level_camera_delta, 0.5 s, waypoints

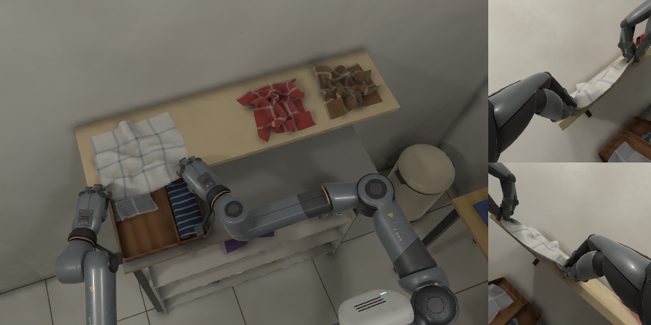R -133 1158 598, -41 75 52, -47 -66 58, 0, tips 16 41 125, 24 52 125, 6 53 126, -13 47 121. L -328 1157 528, 4 73 68, -2 68 -73, 0, tips 16 -40 124, 24 -51 125, 6 -50 125, -13 -48 121. Base. Camera 1501, 2 88 48, 100 -3 0

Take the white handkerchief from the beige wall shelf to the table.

R508469493502501502500t504525490i499486494m500491495r500500500 L503468492503500500500t503477491i499514494m500508496r500500500 B500500500
